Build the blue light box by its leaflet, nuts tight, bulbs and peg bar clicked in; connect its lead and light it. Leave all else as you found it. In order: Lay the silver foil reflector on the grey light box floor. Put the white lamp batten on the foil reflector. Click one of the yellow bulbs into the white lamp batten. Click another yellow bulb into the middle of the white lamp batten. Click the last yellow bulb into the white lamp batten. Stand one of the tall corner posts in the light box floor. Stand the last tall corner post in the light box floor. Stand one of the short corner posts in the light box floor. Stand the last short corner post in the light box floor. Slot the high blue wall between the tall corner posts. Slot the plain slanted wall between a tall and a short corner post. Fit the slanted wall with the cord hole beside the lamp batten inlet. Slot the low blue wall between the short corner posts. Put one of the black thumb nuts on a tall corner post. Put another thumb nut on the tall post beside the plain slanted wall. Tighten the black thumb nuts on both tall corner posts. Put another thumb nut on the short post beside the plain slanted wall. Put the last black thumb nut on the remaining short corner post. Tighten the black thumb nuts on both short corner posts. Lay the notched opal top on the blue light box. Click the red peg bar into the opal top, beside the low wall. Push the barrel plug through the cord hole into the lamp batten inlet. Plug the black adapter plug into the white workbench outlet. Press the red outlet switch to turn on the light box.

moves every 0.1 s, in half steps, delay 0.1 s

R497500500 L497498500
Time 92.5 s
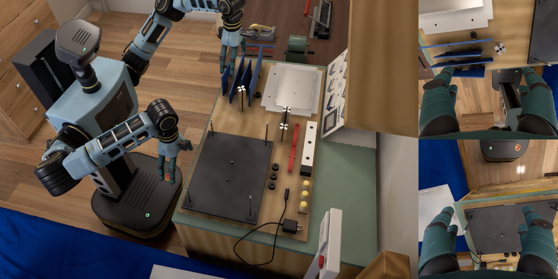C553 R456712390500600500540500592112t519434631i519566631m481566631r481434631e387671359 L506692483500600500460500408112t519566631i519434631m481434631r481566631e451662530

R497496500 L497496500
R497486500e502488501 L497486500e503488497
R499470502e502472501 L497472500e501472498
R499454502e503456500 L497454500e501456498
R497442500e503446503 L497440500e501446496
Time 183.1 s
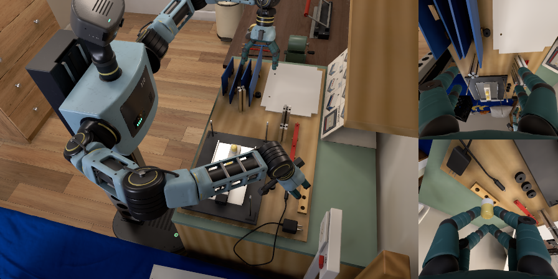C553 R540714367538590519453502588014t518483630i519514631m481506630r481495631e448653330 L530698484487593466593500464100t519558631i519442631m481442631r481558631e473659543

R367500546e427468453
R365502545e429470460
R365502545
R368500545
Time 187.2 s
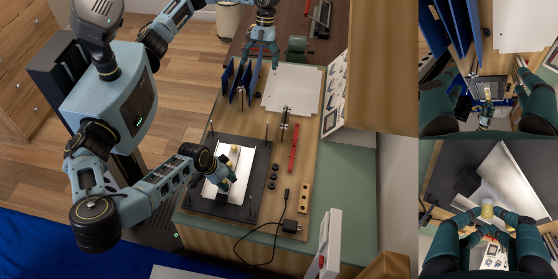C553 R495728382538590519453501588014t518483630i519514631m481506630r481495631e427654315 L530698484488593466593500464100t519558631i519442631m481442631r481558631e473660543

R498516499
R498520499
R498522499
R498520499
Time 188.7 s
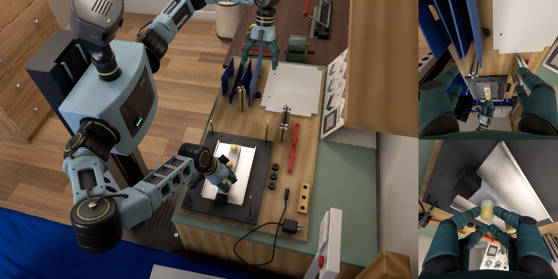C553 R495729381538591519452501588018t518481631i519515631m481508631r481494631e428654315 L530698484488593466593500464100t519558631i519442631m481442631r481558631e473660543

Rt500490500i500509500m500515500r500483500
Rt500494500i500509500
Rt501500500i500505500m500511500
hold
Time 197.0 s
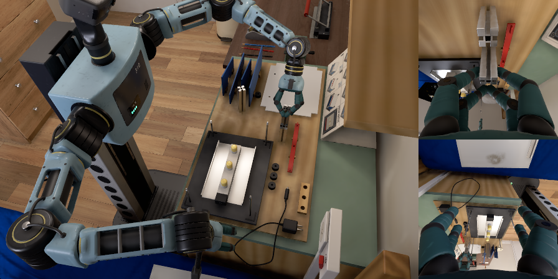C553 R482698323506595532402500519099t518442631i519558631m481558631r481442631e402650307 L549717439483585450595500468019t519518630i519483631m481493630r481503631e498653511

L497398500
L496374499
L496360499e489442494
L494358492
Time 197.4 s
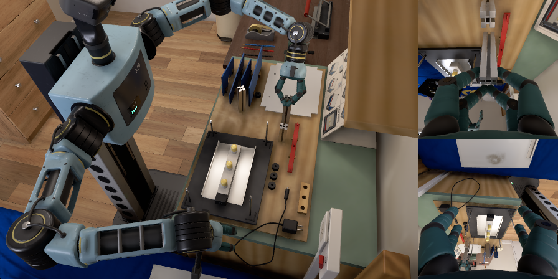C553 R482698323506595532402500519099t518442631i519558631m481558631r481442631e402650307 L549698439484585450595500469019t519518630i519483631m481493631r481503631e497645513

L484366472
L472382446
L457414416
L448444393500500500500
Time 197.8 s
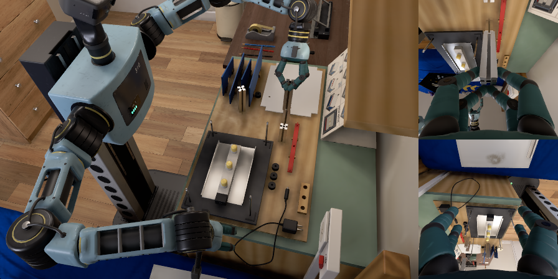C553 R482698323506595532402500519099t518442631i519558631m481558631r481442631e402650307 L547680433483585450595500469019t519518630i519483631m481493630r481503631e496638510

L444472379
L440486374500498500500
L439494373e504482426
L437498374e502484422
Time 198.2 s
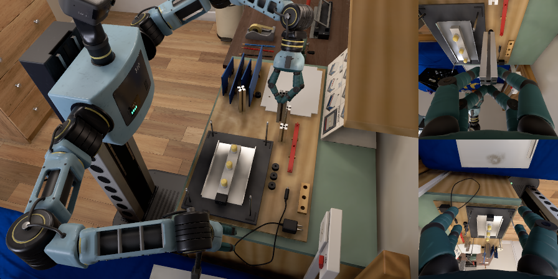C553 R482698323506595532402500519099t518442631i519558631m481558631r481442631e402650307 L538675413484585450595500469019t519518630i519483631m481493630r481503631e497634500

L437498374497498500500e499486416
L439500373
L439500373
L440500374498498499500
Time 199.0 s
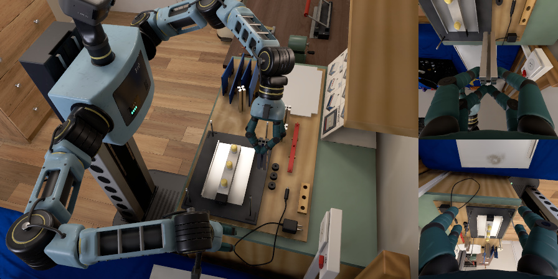C553 R482698323506595532402500519099t518442631i519558631m481558631r481442631e402650307 L517675368484585450596501471019t519518630i519483631m481493631r481503631e492632464

L446498389
L453500405
L468508435
L479516462
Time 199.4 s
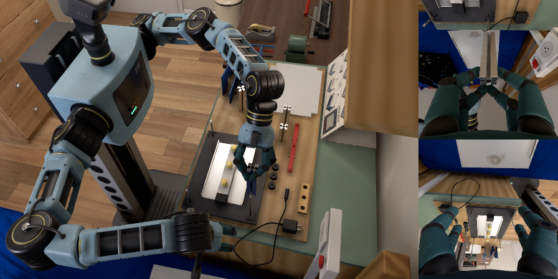C553 R482698322506595532402500519099t518442631i519558631m481558631r481442631e402650307 L510675352484585450596501471019t519518630i519483631m481493631r481503631e486636450

L490516484
hold
hold
hold
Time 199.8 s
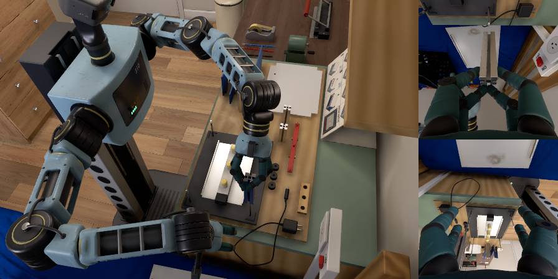C553 R482698323506595532402500519099t518442631i519558631m481558631r481442631e402650307 L508678348485585450596500471019t519518630i519483631m481493630r481503631e482639444

hold
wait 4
L496498507
hold
L496498507
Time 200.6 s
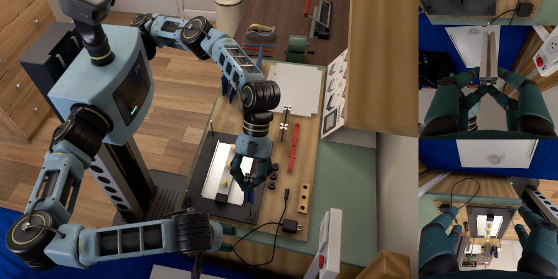C553 R482698323506595532402500519099t518442631i519558631m481558631r481442631e402650307 L508678348485585450596500471019t519518630i519483631m481493630r481503631e483639445

hold
hold
hold
L502502520
L508506532502500501500
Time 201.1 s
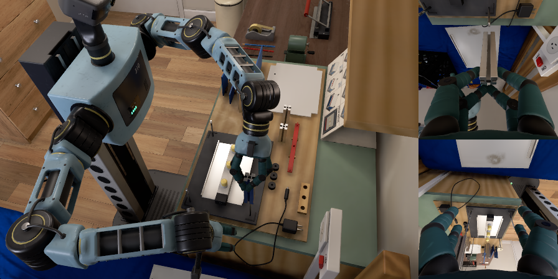C553 R482698323506595532402500519099t518442631i519558631m481558631r481442631e402650307 L508678348485585449596500471019t519518630i519483631m481493630r481503631e483638445

L509512533
L507516526
L501514514
hold
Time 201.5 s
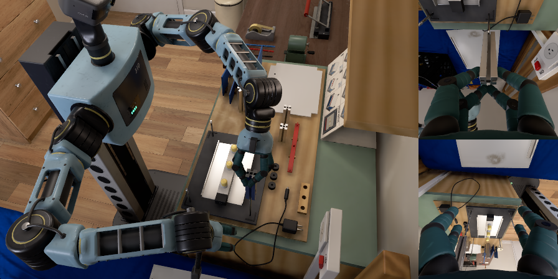C553 R482698323506595532402500519099t518442631i519558631m481558631r481442631e402650307 L510680352484585450596501471019t519518630i519483631m481493631r481503631e486637450

hold
hold
L498498506
hold
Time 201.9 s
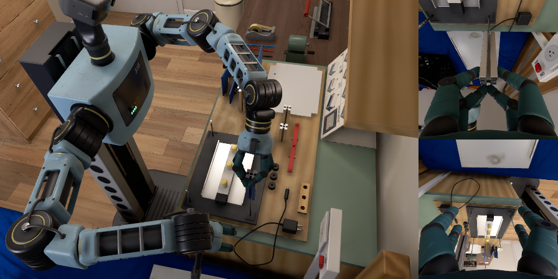C553 R482698322506595532402500519099t518442631i519558631m481558631r481442631e402650307 L510681352484585450596501471019t519518630i519483631m481493630r481503631e487638450

hold
hold
L497500503
L497502503
L497506503
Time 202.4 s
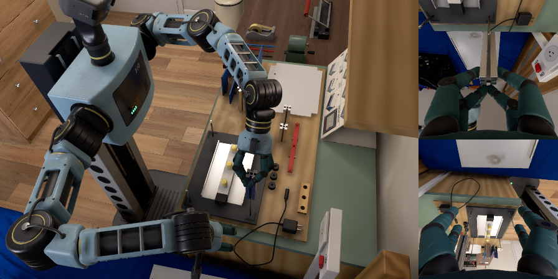C553 R482698323506595532402500519099t518442631i519558631m481558631r481442631e402650307 L510681353484585450596501471019t519518630i519483631m481493631r481503631e487638450

L497508503
L499508504
L499508504
L499506504
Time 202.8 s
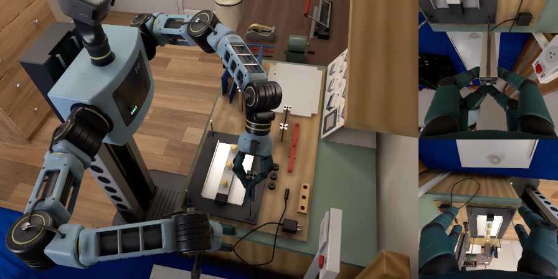C553 R482698323506595532402500519099t518442631i519558631m481558631r481442631e402650307 L510683352484585450596501471019t519518630i519483631m481493630r481503631e487638450

hold
hold
hold
L496516505
L496534505
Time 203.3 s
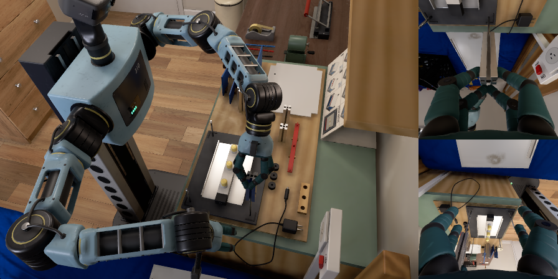C553 R482698323506595532402500519099t518442631i519558631m481558631r481442631e402650307 L510683352484585450596501471019t519518630i519483631m481493630r481503631e487639450

L497550503
L497566503
L500574500
L498576499
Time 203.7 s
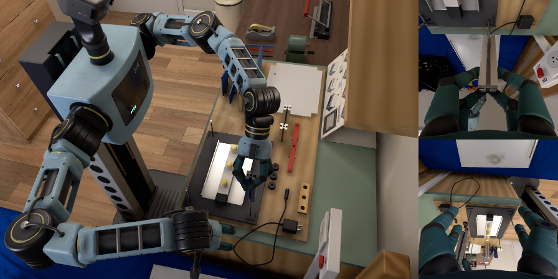C553 R482697323506595532402500519099t518442631i519558631m481558631r481442631e402649307 L510690353485585450596501472019t518517630i519483631m481493631r481503631e489642451

L497574500499502502500
L496574502
L496574502e504532495
L496574502
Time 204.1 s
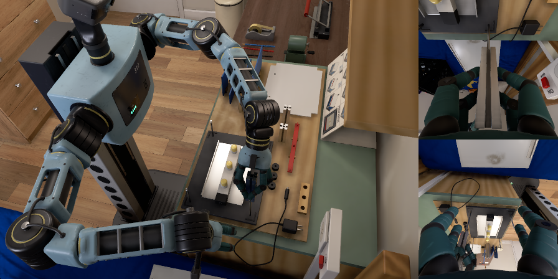C553 R482698323506595532402500519099t518442631i519558631m481558631r481442631e402650307 L510699353484585450596501471019t518517630i519483631m481493631r481503631e490645451

L496556505t500486495i500526488
R496496505 L496544507
L496528507
L498514506
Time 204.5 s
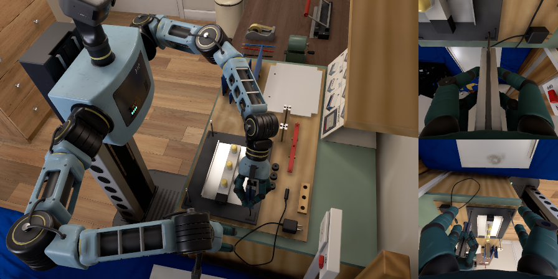C553 R482698322506595532402500519099t518442631i519558631m481558631r481442631e402650307 L510710352483585450596501471019t518518630i519483631m481493630r481503631e490650451

hold
hold
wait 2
L499500504
L499502504
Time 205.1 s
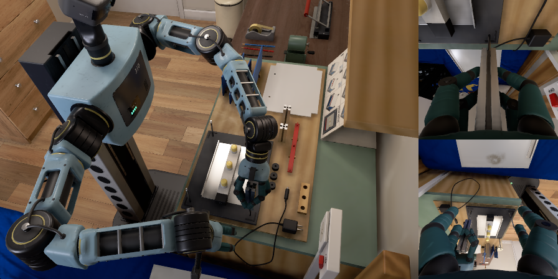C553 R482698323506595532402500519099t518442631i519558631m481558631r481442631e402650307 L510713353484585450596501471019t518518630i519483631m481493630r481503631e491651451

L497506503
L497508503
L496510505
L498508506
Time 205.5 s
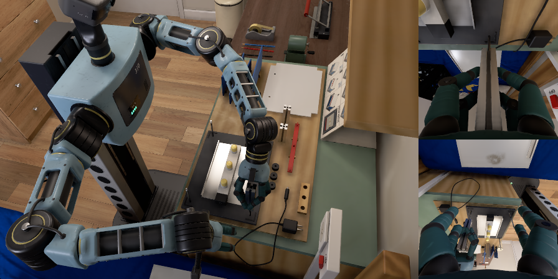C553 R482698323506595532402500519099t518442631i519558631m481558631r481442631e402650307 L510714353483585450596501471019t518518630i519483631m481493630r481503631e491651451

L498506506
hold
hold
hold
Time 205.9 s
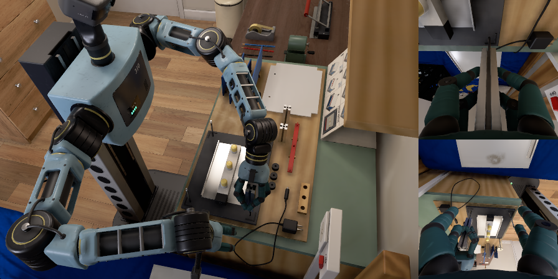C553 R482698323506595532402500519099t518442631i519558631m481558631r481442631e402650307 L510715353484585450596501471019t518518630i519483631m481493630r481503631e491652451

L499500504t500484494i500525488
L499510504
L499518504
L499526504
L499530504
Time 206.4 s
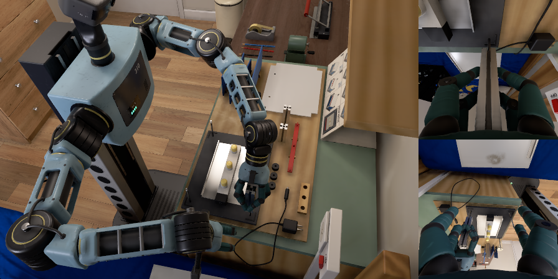C553 R482698323506595532402500519099t518442631i519558631m481558631r481442631e402650307 L510717353483585450596501471019t518518630i519483631m481493630r481503631e491653450

L498530506
L499530504
L499530504501498498500
L499528504
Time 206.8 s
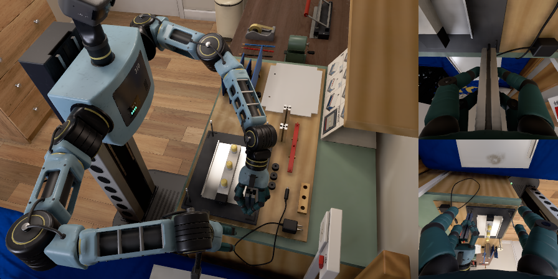C553 R482698323506595532402500519099t518442631i519558631m481558631r481442631e402650307 L510723353483585450596501471019t518518630i519483631m481493630r481503631e490657449

L499518504
L498510506500500500500
hold
hold
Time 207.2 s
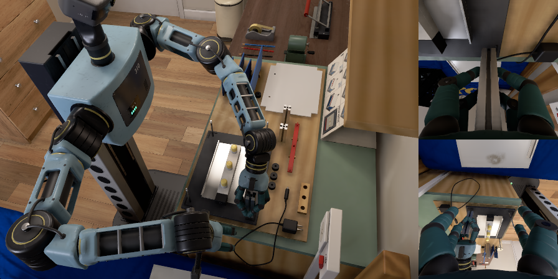C553 R482698323506595532402500519099t518442631i519558631m481558631r481442631e402650307 L510726353484585450596501471019t518518630i519483631m481493630r481503631e490658449

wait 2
L499500504
L499504504
L499506504
L499508504
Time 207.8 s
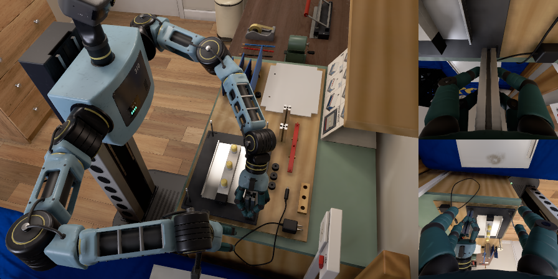C553 R482698323506595532402500519099t518442631i519558631m481558631r481442631e402650307 L510726353484585450596501471019t518518630i519483631m481493630r481503631e490659449

L499508504
L499508504
L498506506
hold
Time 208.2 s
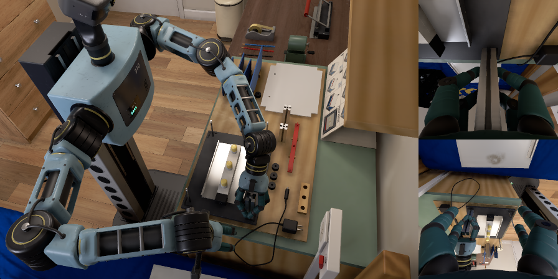C553 R482698323506595532402500519099t518442631i519558631m481558631r481442631e402650307 L510728353484585450596501471019t518518630i519483631m481493630r481503631e490660449

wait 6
L497498503t500487495i500521491m500520489r500479488
Lt500494498i500509497m500509496r500491496
Lt500501500i500499500m500499500r500501500
Lt500503500i500497500m500496500r500504500
Lt500505500i500496500m500494500r500506500
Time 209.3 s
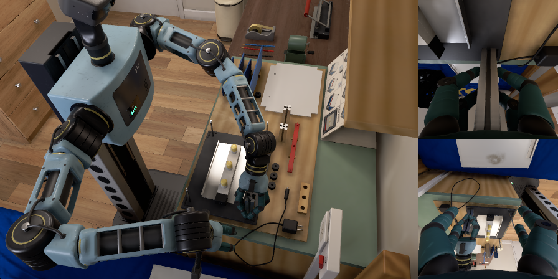C553 R482698323506595532402500519099t518442631i519558631m481558631r481442631e402650307 L510729353484585450596501471022t518519630i519481631m481492631r481505631e490660448

Lt500512500i500489500m500482500r500521500
Lt500510501m500483500r500520500
Lt501503501i500496500
hold
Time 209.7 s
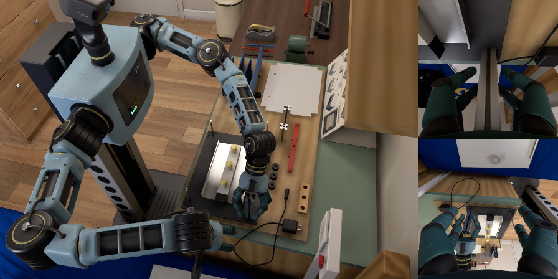C553 R482698323506595532402500519099t518442631i519558631m481558631r481442631e402650307 L510729353484585450596501471042t518530631i519472631m481476631r481523632e490660448

Lt500497500m500498500
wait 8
L499498502
hold
hold
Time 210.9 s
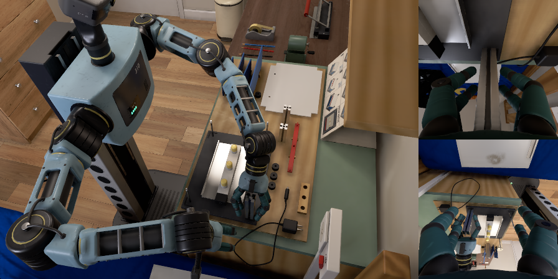C553 R482698323506595532402500519099t518442631i519558631m481558631r481442631e402650307 L510729353484585450596501471039t518527631i519473631m481473631r481527631e490660448

hold
L499468504
L499434504
L499396507500506500500
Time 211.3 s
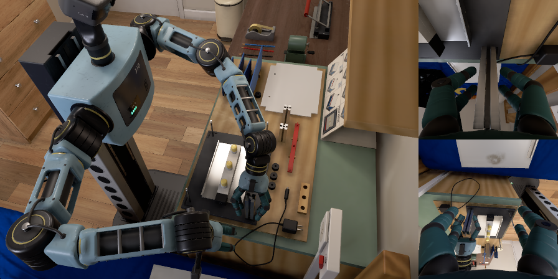C553 R482698323506595532402500519099t518442631i519558631m481558631r481442631e402650307 L510726352484585450596501471038t518527631i519473631m481473631r481527631e489660448

L499378514503510500500
L497380542503518500500
L496396571504522498500
L497428606504528498500
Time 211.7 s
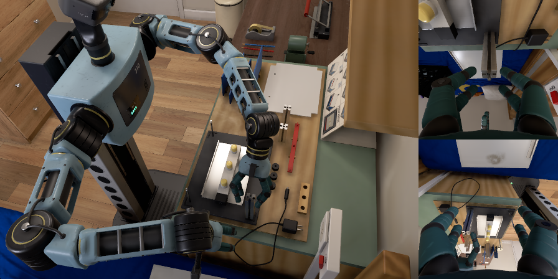C553 R482698322506595532402500519099t518442631i519558631m481558631r481442631e402650307 L510706357481586453593501464038t518527631i519473631m481473631r481527631e492647455

L499458628506532499500
L497482640506534499500
L496494644507536498500
L496498644507538498500e518484605
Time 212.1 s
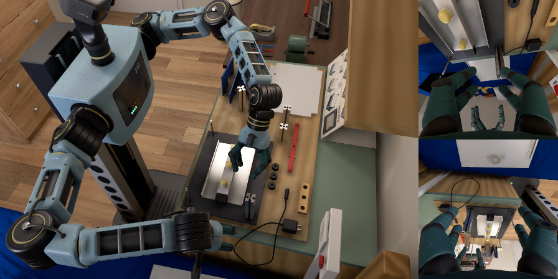C553 R482698323506595532402500519099t518442631i519558631m481558631r481442631e402650307 L510701376475587458587500450038t518527631i519473631m481473631r481527631e497641468

L495498646508540496500
L495500646508542496500
L498500645507542495500
L498500645507542495500
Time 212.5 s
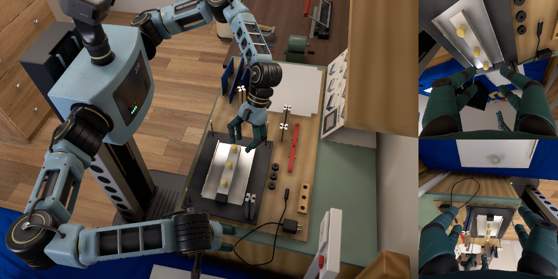C553 R482698323506595532402500519099t518442631i519558631m481558631r481442631e402650307 L509701399470589467574500433038t518527631i519473631m481473631r481527631e499638487

L498500645507542495500
L496500644507542495500
L495500646507542495500e476502589
L495500646507540495500e471502590
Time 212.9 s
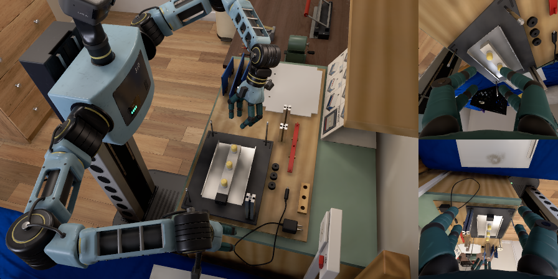C553 R482698323506595532402500519099t518442631i519558631m481558631r481442631e402650307 L509701423467591476557499418038t518527631i519473631m481473631r481527631e498639504

L495500646505538497500e466508589
L495500646505536497500e461512589
L496502644504534495500e455516587
L496502644504532495500
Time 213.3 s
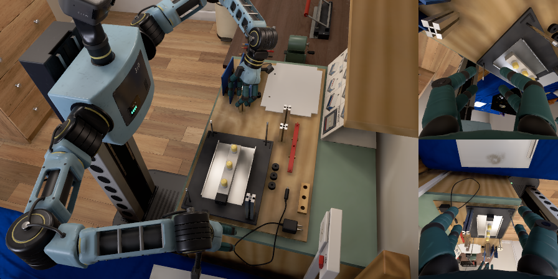C553 R482698323506595532402500519099t518442631i519558631m481558631r481442631e402650307 L508701446466593485538499408038t518527631i519473631m481473631r481527631e492640520

L497506637504528495500
L496524610504524498500
L496544577504518498500
L497554544
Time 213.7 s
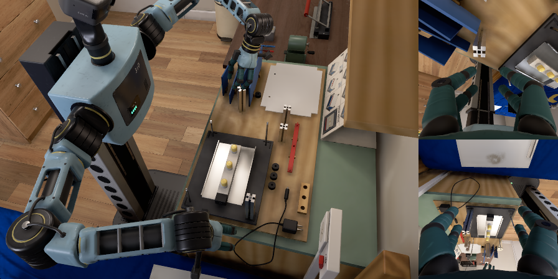C553 R482697323506595532402500519099t518442631i519558631m481558631r481442631e402650307 L508703467467594491524499403038t518527631i519473631m481473631r481527631e483644534

L498548522
L498532509
L497518503
hold
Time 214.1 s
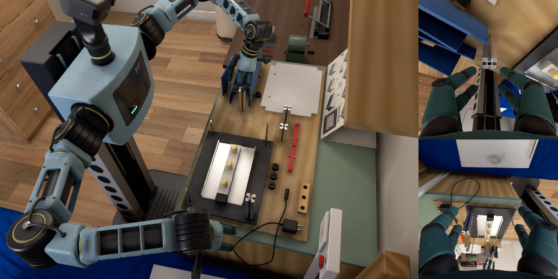C553 R482698323506595532402500519099t518442631i519558631m481558631r481442631e402650307 L508710471466594493521500402038t518527631i519473631m481473631r481527631e482647536

hold
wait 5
L498500499
hold
hold
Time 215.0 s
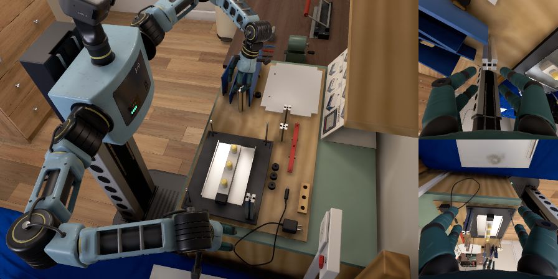C553 R482698323506595532402500519099t518442631i519558631m481558631r481442631e402650307 L508711471466594493521500402038t518527631i519473631m481473631r481527631e482647536

hold
hold
L500518500
L501534498
L501544498498498499500
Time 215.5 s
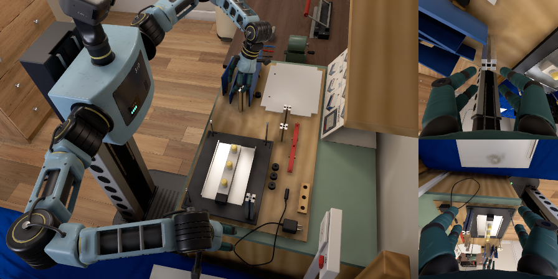C553 R482698323506595532402500519099t518442631i519558631m481558631r481442631e402650307 L508711471466594493521500402038t518527631i519473631m481473631r481527631e482647536

L502538501
L499526502
L499512502
L499504502500500500500
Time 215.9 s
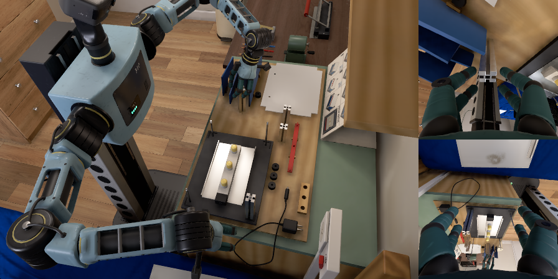C553 R482698323506595532402500519099t518442631i519558631m481558631r481442631e402650307 L509718470467594492522500402038t518527631i519473631m481473631r481527631e483649535

hold
hold
hold
Lt500495500i500506500m500505500r500495500
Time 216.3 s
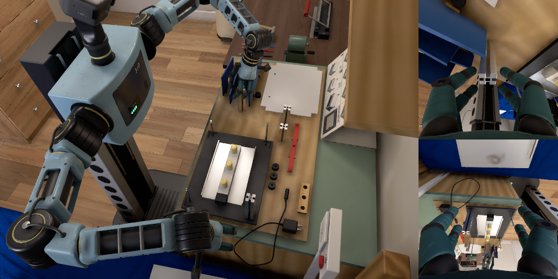C553 R482698323506595532402500519099t518442631i519558631m481558631r481442631e402650307 L509718470466594493522500402038t518527631i519473631m481473631r481527631e483650535

hold
Lt500495500i500506500m500505500r500495500
Lt500495500i500506500m500505500r500495500
Lt500495500i500506500m500505500r500495500
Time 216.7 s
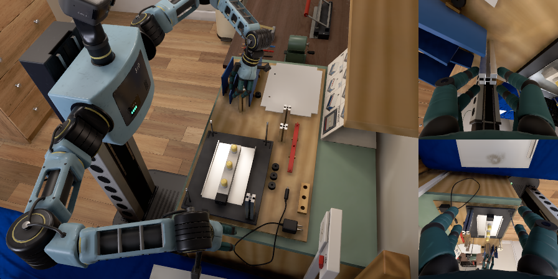C553 R482698323506595532402500519099t518442631i519558631m481558631r481442631e402650307 L509718470467594493522500402027t518521631i519479631m481478631r481522631e483650535

Lt500495500i500506500m500505500r500495500
Lt501500500i500501500m500505500r500495500
Lm500505500r500495500
Lt500500499m500505500r500495500
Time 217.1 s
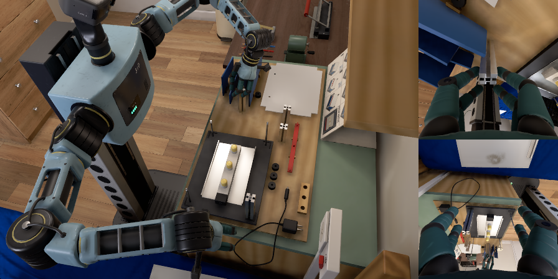C553 R482698323506595532402500519099t518442631i519558631m481558631r481442631e402650307 L509718470467594493522500402023t519519632i519480632m481484631r481517631e483650535

Li500501499m500505500r500495500
Lm500505500r500495500
Lm500505500r500495500
Lm500505500r500495500
